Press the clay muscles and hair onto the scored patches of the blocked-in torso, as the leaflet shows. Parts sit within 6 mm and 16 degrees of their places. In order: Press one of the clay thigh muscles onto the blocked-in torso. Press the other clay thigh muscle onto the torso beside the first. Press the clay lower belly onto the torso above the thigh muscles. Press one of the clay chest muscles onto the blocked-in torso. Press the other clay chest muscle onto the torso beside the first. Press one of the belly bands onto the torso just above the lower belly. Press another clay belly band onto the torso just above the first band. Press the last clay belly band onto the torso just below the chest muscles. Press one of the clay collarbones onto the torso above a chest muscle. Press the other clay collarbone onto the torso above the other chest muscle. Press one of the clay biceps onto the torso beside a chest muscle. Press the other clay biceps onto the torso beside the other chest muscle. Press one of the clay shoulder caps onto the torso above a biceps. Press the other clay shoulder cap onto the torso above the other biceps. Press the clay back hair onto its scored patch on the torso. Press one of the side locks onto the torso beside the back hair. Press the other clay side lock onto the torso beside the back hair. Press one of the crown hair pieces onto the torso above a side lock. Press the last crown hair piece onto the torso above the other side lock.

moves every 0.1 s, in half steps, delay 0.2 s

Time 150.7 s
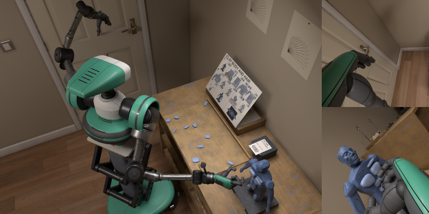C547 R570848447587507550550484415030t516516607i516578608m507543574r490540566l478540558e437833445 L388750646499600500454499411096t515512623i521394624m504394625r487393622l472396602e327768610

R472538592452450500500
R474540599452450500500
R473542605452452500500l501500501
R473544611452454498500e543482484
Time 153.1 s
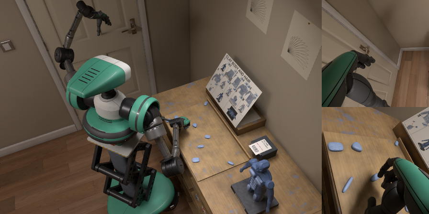C547 R496895558500600499541500591030t516516607i516578608m507543574r490540566l479539560e486835450 L388750646499600500454499411096t515512623i521394624m504394625r487393622l472396602e327768610

R470516508502502501500
R489506503
hold
hold
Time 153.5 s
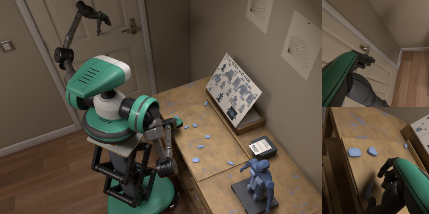C547 R486898561500600500542500591030t516516607i516578608m507543574r490540566l479539560e478841454 L388750646499600500454499411096t515512623i521394624m504394625r487393622l472396602e327768610

R499514498
R497526497
R497530497
R498524499
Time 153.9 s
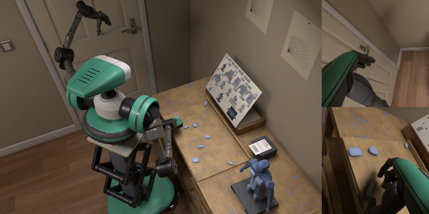C547 R486900560500600500542500591030t516516607i516578608m507543574r490540566l479539560e477841454 L388750646499600500454499411096t515512623i521394624m504394625r487393622l472396602e327768610

R500520500
R500516500
R501510498
hold
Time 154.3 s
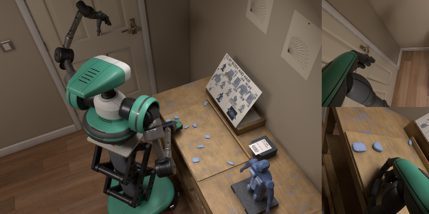C547 R486905560500600500542500591030t516516607i516578608m507543574r490540566l479539560e476842454 L388750646499600500454499411096t515512623i521394624m504394625r487393622l472396602e327768610

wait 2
R502502501500498500500
R504500501
hold
Rt499500500
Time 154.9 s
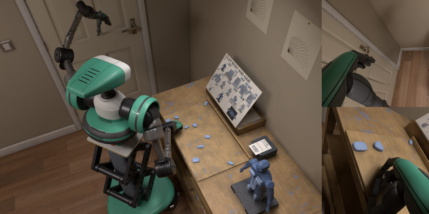C547 R486906560500600500542500591029t516516607i516578608m507543574r490540566l479539560e476842454 L388750646499600500454499411096t515512623i521394624m504394625r487393622l472396602e327768610

hold
hold
Rt500505500i500495500
R498500499500498500500
Ri501495500
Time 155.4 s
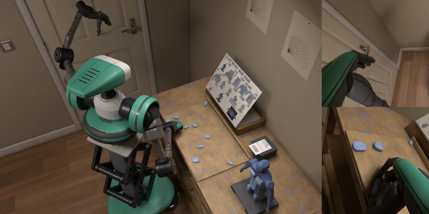C547 R486906560500600500541500591029t516516607i516577608m507543574r490540566l479539560e476842454 L388750646499600500454499411096t515512623i521394624m504394625r487393622l472396602e327768610

Rt501502500
Rt500500499i500498499
Rt500502499i500497499m500500498r500500498l500500498
Rm500500497r500500497
Rt501504499i501496499m500500497l500500497
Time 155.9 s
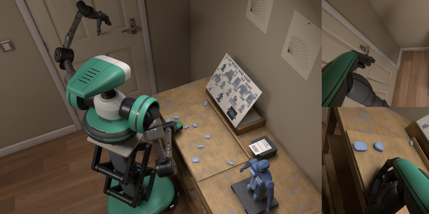C547 R486906560500600500541500591023t516520607i517573608m507543574r490540566l479539560e477841454 L388750646499600500454499411096t515512623i521394624m504394625r487393622l472396602e327768610

Rt501504499m500500497r500500497
Ri501496499m500500497r500500497l500500498
Rt500504499m500500497l500501498
Ri500496499r500501498
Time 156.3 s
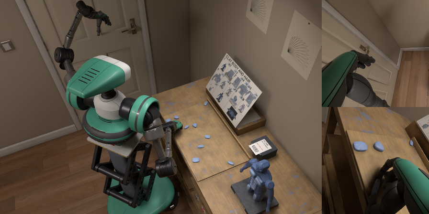C547 R486906560500600500541500591022t517520606i517572607m507544570r490540563l479540557e477841454 L388750646499600500454499411096t515512623i521394624m504394625r487393622l472396602e327768610

hold
hold
R500492500
R501482498
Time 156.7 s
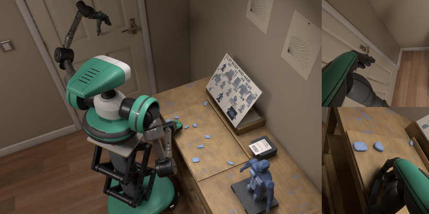C547 R486906560500600500541500591022t517521606i517572607m507544568r490541560l478541555e477841454 L388750646499600500454499411096t515512623i521394624m504394625r487393622l472396602e327768610

R502472499
R507468496502502501500t500505499i501494499m500501498r499501499l500500499
R521472492509506505500t500503499i501496499r499501498l500500498
R539480487518510510500
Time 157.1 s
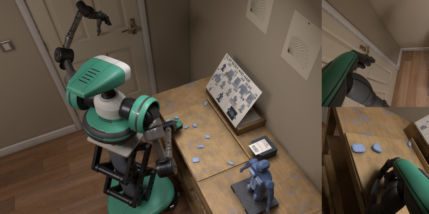C547 R486903560500600500541500591022t517521606i517572607m507544567r490541560l478541555e477841453 L388750646499600500454499411096t515512623i521394624m504394625r487393622l472396602e327768610

R562484483527516514500l501500500
R580482476534520519500m500500501r500500501
R596478464538524518500
R608474453542526513500
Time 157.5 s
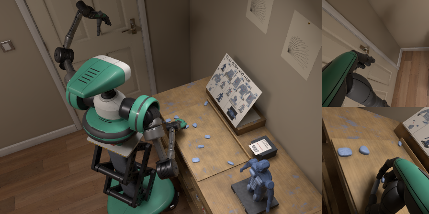C547 R494898558494599512547493588022t517521606i517572608m507545566r490542558l478541553e479836448 L388750646499600500454499411096t515512623i521394624m504394625r487393622l472396602e327768610

R610474446543526509500
R608472439542526506500i500495498m500500499r500500499
R603472435540528506500t500504499l500500499
R599470429541528504500i501494498m500500498r500501498l500501498
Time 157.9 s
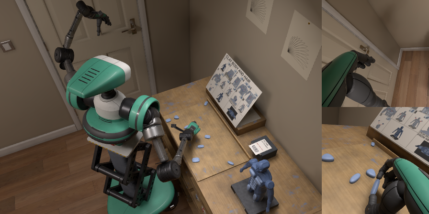C547 R515892551489591541563475573022t517521606i517572608m507545567r490542559l479541554e481824438 L388750646499600500454499411096t515512623i521394624m504394625r487393622l472396602e327768610

R592470423541530502500t499505499i501493498m500500498r500501498
R587468418541530502500t499506499m500500498r500501498
R580466414541532502500l500500499
R575464410539534501500t500506498
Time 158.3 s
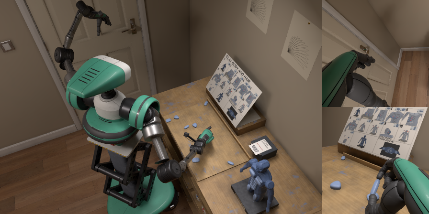C547 R536885537497575566576459550022t517521607i517572608m507545565r490543557l478541552e482816433 L388750646499600500454499411096t515512623i521394624m504394625r487393622l472396602e327768610

R566464405539536501500r500500499
R559462403539536501500
R551460400539538503500
R545460399539540503500
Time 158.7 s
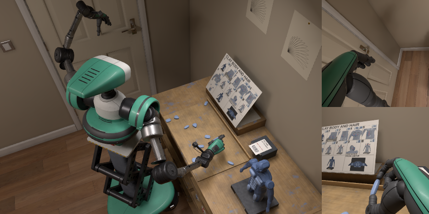C547 R553877520514553584585450518022t516521607i517572608m507545563r490543556l478541551e476815431 L388750646499600500454499411096t515512623i521394624m504394625r487393622l472396602e327768610

R538458395537542503500
R530456394535542502500e421534512
R524456392532544503500e415540520
R518456393532546503500e417536525
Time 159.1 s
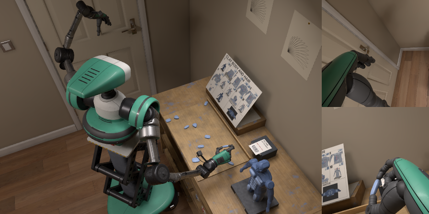C547 R563867499537530588586452481022t516521607i517572608m507545563r490543556l478541551e466818431 L388750646499600500454499411096t515512623i521394624m504394625r487393622l472396602e327768610

R513454393532548503500e424536531
R511456393530550503500e427542541
R509456394529554502500e431552556
R507456400527554502500e440566576
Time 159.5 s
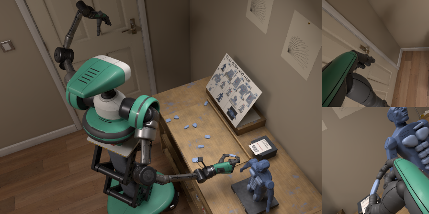C547 R569856476563512577574463445022t516521607i517572608m507545563r490543556l478541551e450824435 L388750646499600500454499411096t515512623i521394624m504394625r487393622l472396602e327768610

R503462413525548501500e456568583
R504470426520542502500e477558575
R515468438513530504500e504532537
R533466447507518506500e526502491
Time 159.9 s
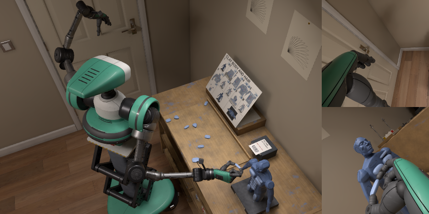C547 R571847454586501551549477416022t516521607i517572608m507545563r490543556l478541551e438836447 L388750646499600500454499411096t515512623i521394624m504394625r487393622l472396602e327768610

R544470465e541482462
R545480482499504504500e543480461
R531492495t501505499m500501499e530488478
Rt501503499i501496498e512496493
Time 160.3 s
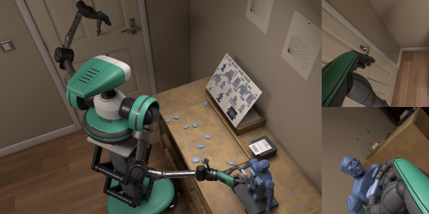C547 R577840442593501537537483409022t516521607i517572608m507545563r490543556l478541551e441837448 L388750646499600500454499411096t515512623i521394624m504394625r487393622l472396602e327768610

Rt500502499m500500501r500500501l501500501
Rm500499503r500499502l501500502
Rr500499503l501499502
Rm500499502
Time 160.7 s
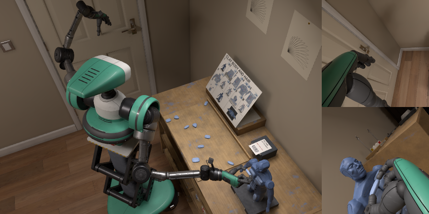C547 R581839442593502537536483408023t517521607i517572608m507545563r490543556l478541551e445836445 L388750646499600500454499411096t515512623i521394624m504394625r487393622l472396602e327768610

R508500502497500503500
R522500509492498506500
R529500513492496506500
R530500511495498503500
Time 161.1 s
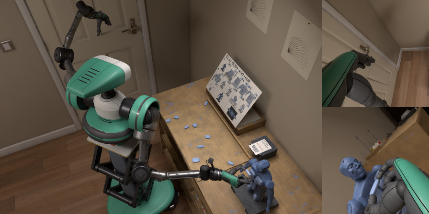C547 R581840442593503536536483408022t516521607i517572607m507544566r490542559l479540553e445835445 L388750646499600500454499411096t515512623i521394624m504394625r487393622l472396602e327768610

R525500508
R520498508
R515498507
hold
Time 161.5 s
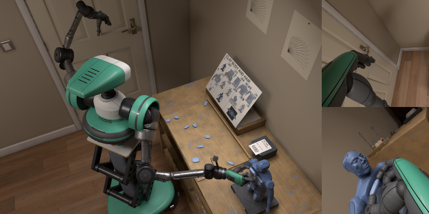C547 R587840444592506538538480410022t516521607i517572607m507544566r490542559l479540553e451834443 L388750646499600500454499411096t515512623i521394624m504394625r487393622l472396602e327768610

Rt500503499
Rt500504500i501495499r500500499
Ri501494499m500501499l500501499
Rt500502500i500497500m500500499
R504500501t500500499i499500500m500499500r500500501l500500501
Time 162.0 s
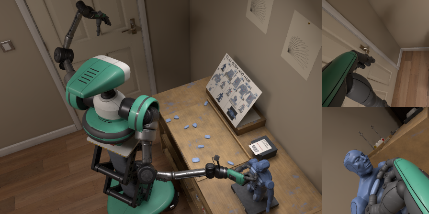C547 R588840444593507537538480410022t516521606i517572607m507544566r490542559l479540553e453834443 L388750646499600500454499411096t515512623i521394624m504394625r487393622l472396602e327768610

R502500501t500499500i500501500m500499501r500500501l500499501
Rt500498500i500502500
Rt498497501i500503500
Rt498497501i500503500
Rt500498500i500503500
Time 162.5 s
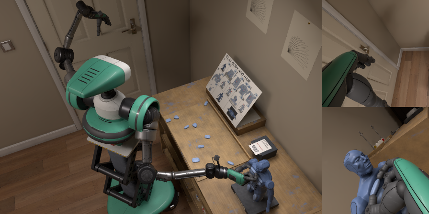C547 R588840444592507537538480410023t516520606i517573607m507543566r490542559l478540553e452834443 L388750646499600500454499411096t515512623i521394624m504394625r487393622l472396602e327768610

R496500499i500503500
R489500497
R477500493m500500502r500500502l501500501
R467498490i499500500m500500505r500499504l500500502
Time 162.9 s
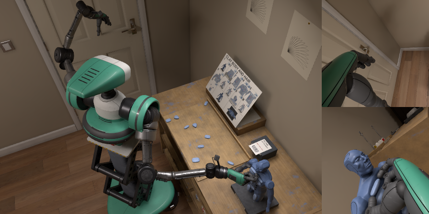C547 R588840444592507538538480410028t516517607i517576607m507543566r490542559l478540553e452835443 L388750646499600500454499411096t515512623i521394624m504394625r487393622l472396602e327768610

R466496496500494500500m500500506r500499505
R467496507501484504500m500500505r500498503l500500502
R472492517498472508500t501505500i501496501m499500504r500499503l501499504
R475490522496466507500l501499504e471538548
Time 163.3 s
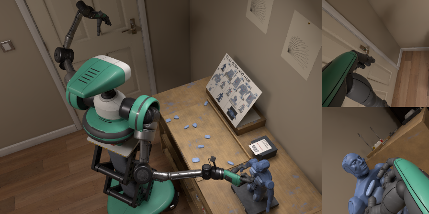C547 R583840443592507539539480410028t516517607i516577607m507543571r490541563l478540555e446834443 L388750646499600500454499411096t515512623i521394624m504394625r487393622l472396602e327768610

R473496521493462508500i501495501
R460506534488454511500t500502500i500495500e488564580
R451504552483444507500t500502500i500496500e488510519
R447504565479438502500e487476475
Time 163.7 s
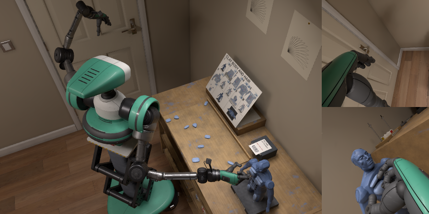C547 R577839448581513558559481422022t517521607i517573608m506543575r490540566l479539559e441840452 L388750645499600500454499411096t515512623i521394624m504394625r487393622l472396602e327768610

R445508571476438497500t500502500e491466460
R449518581475438494500t500500499i500498499m500500499e499464456
R451526587473438492500t500499500i500499500e510474466
R455532595470440489500t500500499i500499500e521488479
